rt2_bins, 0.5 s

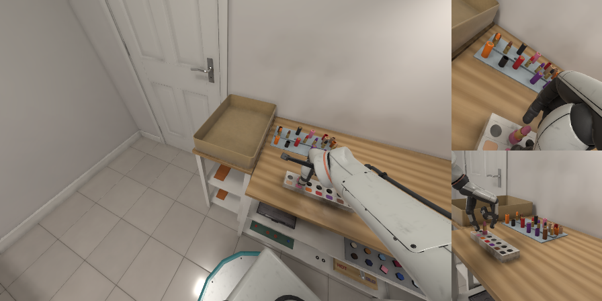R 460 234 68, 5 1 -100, 98 21 5, 24, tips 21 34 176, 22 99 178, 9 61 103, -14 57 89, -31 57 82. Base. Camera -5 213 611, 46 47 -75, 72 -70 0

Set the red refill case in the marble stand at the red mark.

0 130 128 156 128 128 128 210 128 128 128 128 128 128 128 128 128 128 128 130 128 128 130 128 128 128
